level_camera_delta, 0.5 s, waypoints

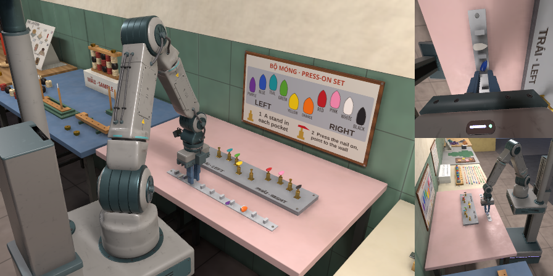R -44 739 1149, 0 100 1, 69 0 72, 18. Base. Camera 1581, 0 45 89, 100 -1 0

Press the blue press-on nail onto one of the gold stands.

R501500498499499499515 B500500499
